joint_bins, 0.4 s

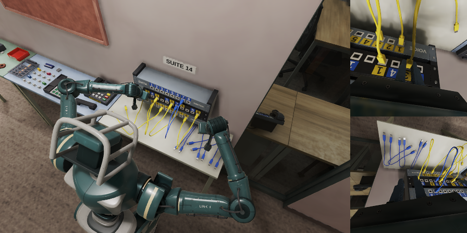R joints 139 71 -104 114 108 -89 22, 414 -291 1109, 40 17 -90, -39 92 0, 26. L joints 111 39 -106 105 71 -69 71, 565 151 980, 60 0 -80, 0 100 0, 14. Torso joints 309. Base. Camera -128 -345 1929, 54 23 -81, 44 -90 4

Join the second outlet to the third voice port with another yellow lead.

127 127 128 127 128 129 127 60 124 124 128 118 128 131 123 0 128 128 128 128
